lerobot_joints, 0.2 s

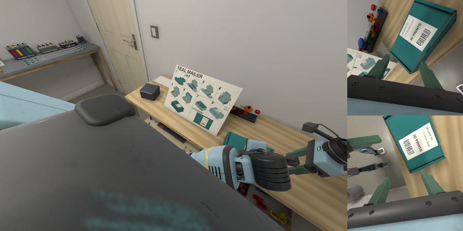R joints 78 37 -60 94 81 -95 -35, 495 -172 183, -5 24 -97, 100 -6 -7, 70. L joints 47 -9 -56 100 -18 -108 -16, 464 -42 156, 65 14 -75, -66 -38 -65, 70. Torso joints 489. Base. Head 40 49. Camera 111 51 610, 50 43 -75, 65 -76 0
{"right_j1.pos": 78.3, "right_j2.pos": 37.0, "right_j3.pos": -60.2, "right_j4.pos": 94.1, "right_j5.pos": 81.3, "right_j6.pos": -95.1, "right_j7.pos": -35.1, "right_grip.pos": 64, "left_j1.pos": 46.6, "left_j2.pos": -8.6, "left_j3.pos": -55.7, "left_j4.pos": 100.3, "left_j5.pos": -17.5, "left_j6.pos": -108.2, "left_j7.pos": -15.9, "left_grip.pos": 63, "t1.pos": 489.0, "forward.pos": 0.0, "left.pos": 0.0, "turn_left.pos": 0.0, "pan.pos": 40.4, "tilt.pos": 48.5}

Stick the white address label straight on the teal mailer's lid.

{"done": true}
